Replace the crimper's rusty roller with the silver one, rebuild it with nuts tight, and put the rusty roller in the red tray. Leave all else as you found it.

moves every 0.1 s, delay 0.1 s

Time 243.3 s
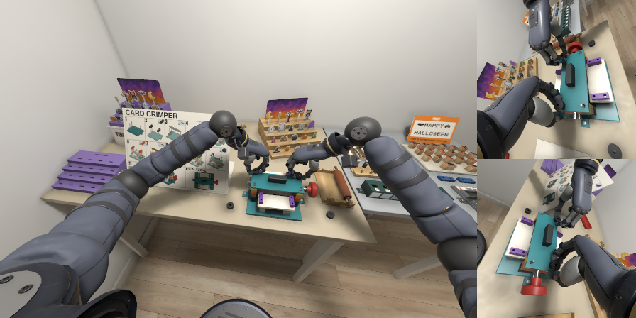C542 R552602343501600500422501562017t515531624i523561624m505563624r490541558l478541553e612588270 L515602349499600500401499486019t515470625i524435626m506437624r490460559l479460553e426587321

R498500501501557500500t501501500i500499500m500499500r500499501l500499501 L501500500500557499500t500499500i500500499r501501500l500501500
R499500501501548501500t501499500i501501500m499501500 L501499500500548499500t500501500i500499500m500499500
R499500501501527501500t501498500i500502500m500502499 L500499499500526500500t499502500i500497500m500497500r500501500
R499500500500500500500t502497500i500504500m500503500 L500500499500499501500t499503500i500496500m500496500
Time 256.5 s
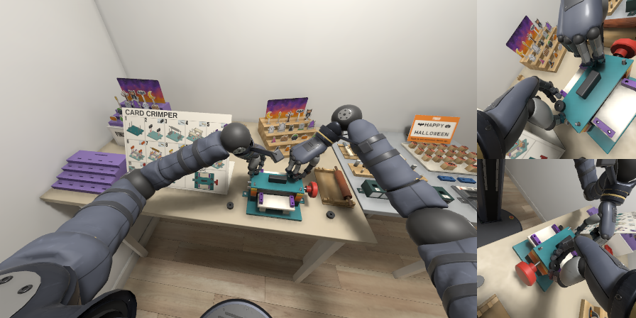C542 R552603343500600500401500488018t515528624i524561625m506562625r491540561l479540555e605583280 L515602349501600500455500411030t514476624i524430625m506431625r491460565l478461560e431589321

R499500500500546500500t501510498i499496499m500496499r500500499e523509474 Li500505500m500504500
R499500501500546500500t501502499i500499499m500499499r500500501l500500501 L499500501t500497500i500504500m500503500
R499500501500540500500t502499500i500502500m500500499 Lt500499500i499500500m501500500
R499500500500523501500t502498500i500504500m500502499 Lt501492498i499503499m500503499r499499499l501499499
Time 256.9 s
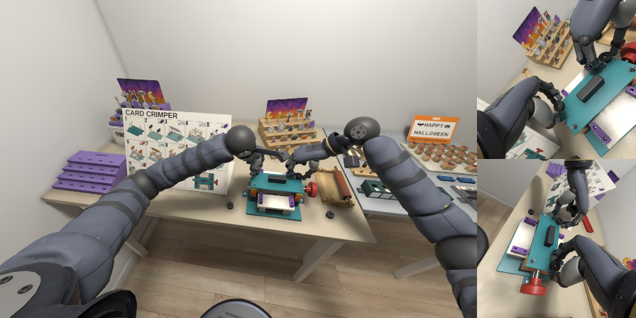C542 R552603343501600500415500553019t514528624i524560625m506563625r491540561l479540555e613586271 L515603348500600500461500408021t515472624i524435625m506436625r491460565l478461560e432589321

R500500500500501501500t501497500i500505500m500503500 L500500500500506500500t501486496i499506498m500506498r500500497l501499497
R501500500500477500500t500496500i500505500m500503500 L500500501500524500500t500491498i500505499m500504499r500500497
R500500500500465500500t500498500i500504500m500503500 L500500501500540500500t500490498i499505499m500504499r500500497l501500497
R499499500500476500500i500504500m500503500r500500502l500500502 L500500501500545500500t499487496i499505498m500504498r500500497
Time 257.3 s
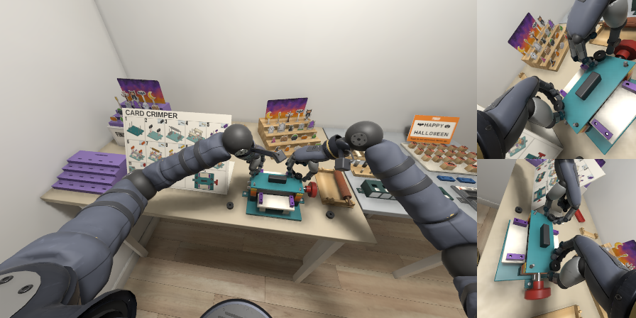C542 R552603343500600501410500544027t515524624i524566625m507567625r491540561l479540555e611585273 L515603348500600500440500420018t517470624i524437625m506437624r490460563l479460557e426588320

R500500500 L500500502500546500500t498491498i499504499m500503499r500500499l500500499
Rr500500502 L501500501500547500500t497498500i500501500m500499500r500500501l500500501
Rr500500502l500500502 L502500500500542499500t498502500i501500500m500497501
Rm500501500 L501500500500524499500t498503500i501499500m500496501
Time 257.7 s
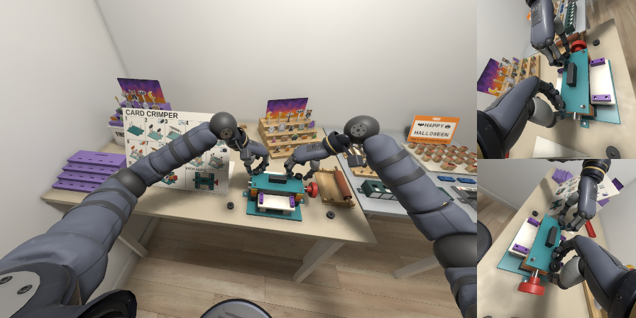C542 R552603343500600501405500531030t515524624i524569625m507569625r491540564l478540557e610585274 L515603349499600500403499476019t519471624i523435625m506438624r490460562l479460556e424586321

Rr500500502 L500500500500501499500t499504499i500497499m500496500
Rl501500501 L499500500500475500500t499502500i500497500
L499500500500463500500
L500500499500476500500t499501500i500499500m500497500r500500502l500500501
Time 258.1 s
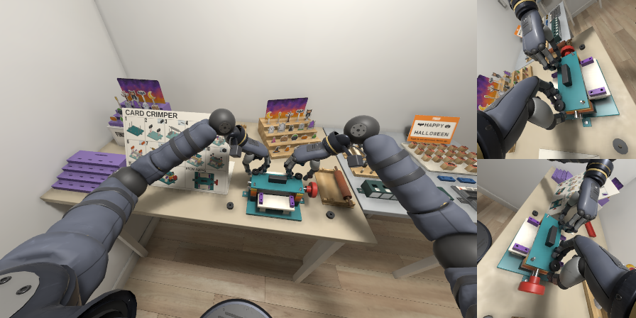C542 R552603343500600500405500532031t515524624i524569625m507570625r491540566l479539559e610585274 L515603349500600500406500465027t518475624i524432625m506433624r490460562l479460557e422587320

L500500499500492500500t498501500i500499500m500497501l500500502
L500500500r500500502
Li500499501r500500502l500500502
R500500500500499500500 L500500500500498500500
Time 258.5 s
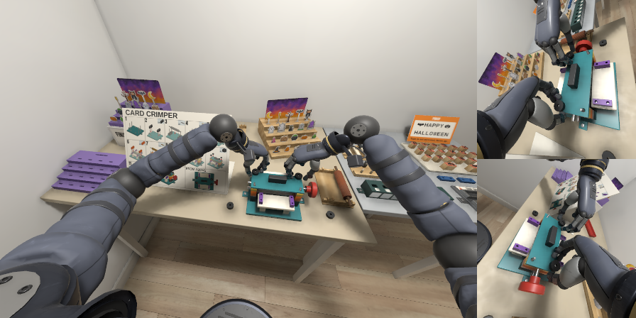C542 R552603343500600500405500532031t515524624i524569625m507570625r491540566l479539559e610585274 L515603349500600500412500452030t516476624i524431625m506430625r490460565l479461559e422587320

R500500499500494500500 L499500500500489500500
R500499499500491500500t500504500i500497500m500496500 L499500499500483500500t499496500i500506500m500505500
R500499500500494500500 L499500500500489500500
Rt500504500i500497500m500496500 Lt500496500i500507499m500505500
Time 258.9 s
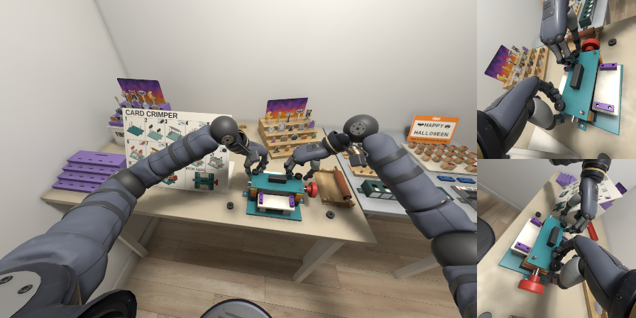C542 R552602343500600500403500524027t515526624i524568625m507568625r491540566l479539559e609584276 L515603349500600500421500439025t515474624i524434626m506433625r490460566l479461560e423587320

Rt500504500i500497500m500496500 Lt500497500i500502499m500505500
Rt500499500i500497500m500496500 Lt500497500
Ri500497500m500496500 Li499503499m500501499
Rt500504499i499500500m500499499 Lt502477492i498514496m500510495r500500498l500500498
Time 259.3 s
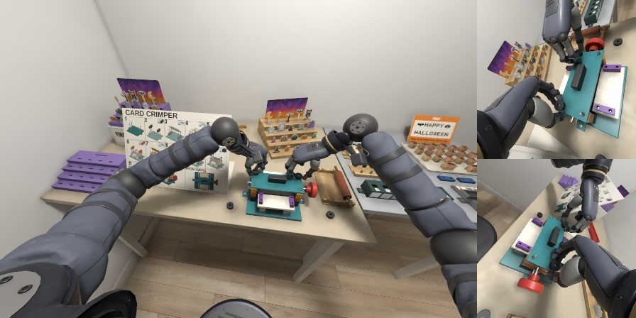C542 R552602343500600500403500523022t515527624i524564625m507564625r491540566l479539559e609584276 L514603349500600500421500438019t515471624i524435625m506438625r490460566l479461560e423587320

Rt502524492i498492497m499490495r499501498l500500498 Lt504464483i497521492m499517491r500500497
Rt503532488i498488496m499487494r500500497 Lt504467485i497520493m499515493l501500497
Rt502525491i499491497m499488495r500500497l500500497 Lt504469486r500500497
R499500500500506500500t502529489i498488496m499485494r500500497 L501499499500506500500t504470487m499513494r500500497l501499498
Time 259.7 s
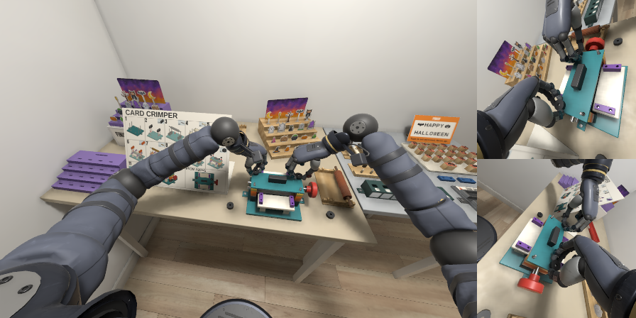C542 R552603342500600500403500523016t516531623i523562624m506563624r490540564l479540558e609584275 L514603349500600500421500438014t515468624i525437625m506440624r491460563l479461557e423587320

R499500500500522500500t502534485i498485495m499483492r500500497l501500498 L501500498500525501500t504471488i496518494m499512495l500500498
R499500501500537500500t504539480i498483493m499481490r500500497l501501498 L502500497500543501500t503478492i497514496m500508497r500500497l500500498
R500500502500542500500t506542477m500479489r500500497l500501498 L501500497500550500500t501481493i497514496m501506498l500500498
R501500503500542500500l500500498 L501501497499552499500t498484494i498513496m501503498r499499497l500499498e517498506
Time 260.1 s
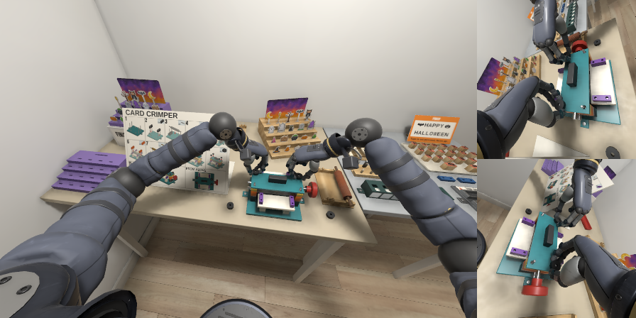C542 R552603342500600499418501557014t513531623i524559624m503562624r490540560l479540555e613586270 L515602349499600501403499477015t519469624i524435626m505442624r491460559l479460554e423585321

R500499502501541500500t508539479m504483491r500501497l500500498 L501501497499552500500t495488496i498511497m501501499l500499498
R500499502501541500500t509535483i495487494m506486493l500501498 L501500496499546500500t491491497i499510497m501498500l500499498
R501499502501541500500t510530487i495490496m505488495 L500500496499528500500t489489497i499511497m501499500r500499499
R500499502501536500500t511524491i496492497m502489496r499501499l500501499 Lt489485495i499514496m501500500l500499499
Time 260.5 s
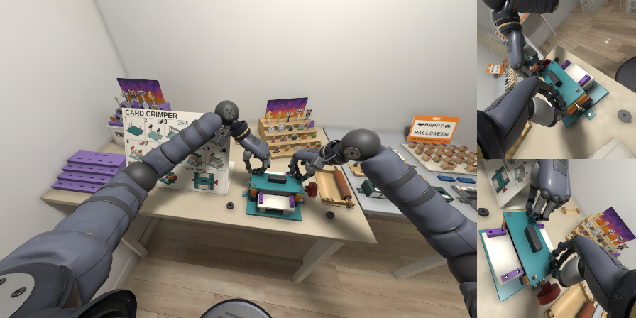C542 R552603342500600499465501594013t508533623i525559624m505562624r491541557l479541552e613587269 L515602349501600500409501542015t520469624i524435626m505443623r490459557l478459552e433583324

R501499501501522499500t513521493i497493498m500491497l500501499 Lt497483494i498516495m501501500r500498499
Rt514518494i497494497m500493497r499501499 Lt500486495i498513496m501499500
Rt514516495i498495498r500502499 Lt500486496i498514496m501500500
Rt514516495 Lt500488497i499513497m501499501
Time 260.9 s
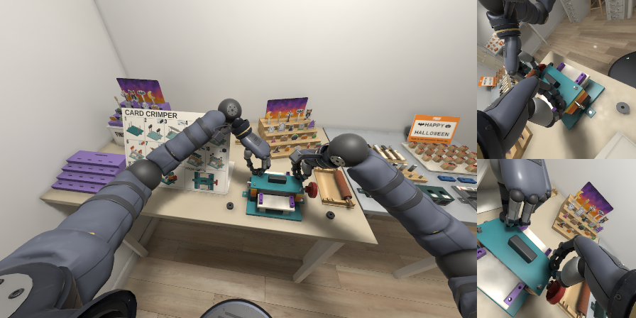C542 R552603343500600500490500600015t509532623i524561624m506562624r490542556l478542551e611588271 L515602349501600500411501545013t514467623i524435626m506444623r490457556l478458551e433583324

Rt509511497i499495498m500495498r500501500 Lt500492498i499509498m500499501
Rt501503500i500498500m500499500r500499500 L499500496t500498499i499502499m500499500
Rt499499500i500501500m500501500 L500501496t500500499i499499500
Rt499498500i500502500m500503500 L499500495500501501500t499502500i500497500m500497500
R499500499500493500500t501500500i500501500m500502500 L498500495t499503500i500496500m500495500
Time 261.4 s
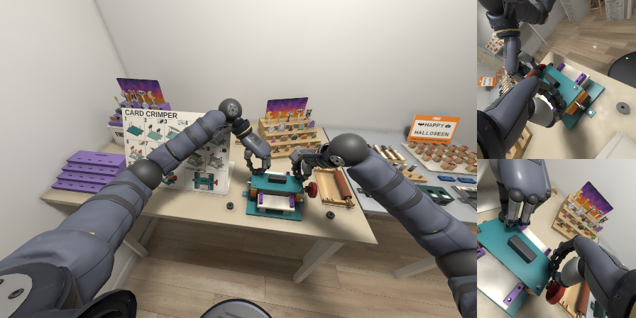C542 R552603343500600500491500600018t507529623i524563624m507563624r490542556l478542551e611588271 L516602349501600500411501546015t515470624i524434626m505445623r490457556l478458551e434583324

R498500498499472500500t501499500i500502500m500502500 Lt500505500i500494500m500490501r500501501l500500501
R498500497499454500500t503495500i500505500m500504500r500499502l500499502 L499498494t500506500i500493499m501484501r500502504l501502503
R500499498500446501500t506494501i500505501m500505501r500499506l500499503 L500489494t501505500i500494499m502482502r500501503l501503504
R501499498501449501500t507503501i500499501m500497501r500499510l501497508 L497481496500499500500i500499499m501490501r500501507l501502505
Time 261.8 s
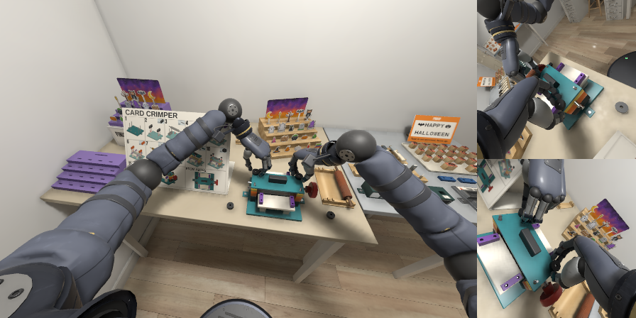C542 R551603343501600499445501584026t510526623i524566624m507567624r490541557l478541552e614586269 L515602348500600500411500546030t514475624i524428626m506432624r490459559l478459553e434582324

R501499500501468501500t505505501i500498501m500496501 L485480489500494500500t501503501m500498501l500500503
Rt502506500i500496500m500495500 L472485478500488501500l500500503
R499499500500498500500t500501500i499500500m500499500r500500501 L461491469500484500500m500502500r500500502
Rt502521493i499491497m499491496r500500499l500500499 L457498464500482500500r500500502l500500502
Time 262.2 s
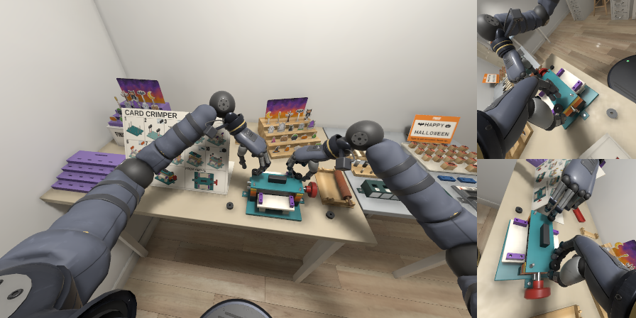C542 R552603342500600500417500556022t515528625i524564625m507564626r490541566l479539559e613585270 L507594341500600500406500535037t515479625i524428625m506427625r490460564l478461558e420582320

Rt505540481i497481493m499481490r500500497l500500498 L464510469499484500500
Rt507550469i497476489m498475485l501500497 L474521478499488500500
Rt506548470m498475486r500500497 L485530488499494500500
R499499500500503500500i495478490m497474486r500500497l501501497 L494536496
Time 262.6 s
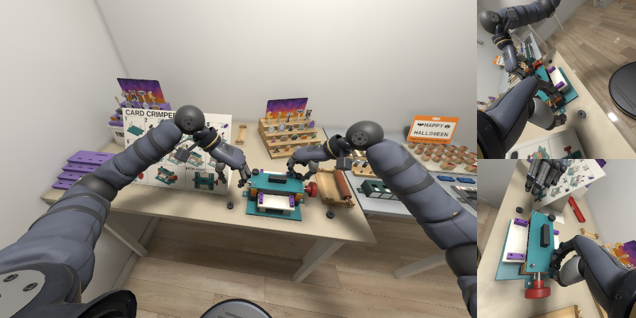C542 R552603343500600500417500556013t517532623i526558623m507563625r490540563l479539557e613585271 L493600330500600500401500514036t515479625i524428625m506427625r490460566l478461559e402587310

R500499502500517500500t504543475i493488495m498477488r500500497 L499538499
R501499503500533500500t503537481i493493498m498480491r500500497l500500498 L500537500500500500500
R502499504501541499500t504531486i495496498m500483492r500500497l500500498 L499531501
R504500506501543499500t506523491i499500499m502485494l500500498 L500524502
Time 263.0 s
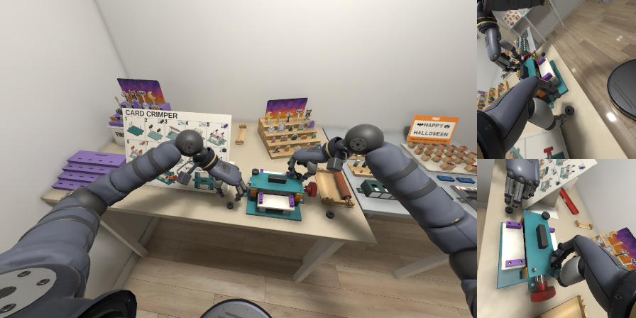C542 R552603342500600499439500579011t512533623i523554623m504565626r490540560l479539554e615586269 L492616329500600500401500514036t515479625i524428625m506427625r490460566l478460559e400592305

R505500506500543500500t507514496i500505501m501488496r500501497l500501498 L501513502
R506500505500540500500t509509498i500508503m500490497 L502504502
R507500505501527499500t511509498i500509503l500501499
R506500503t503511497i499500500m499485494r499501499l500501499
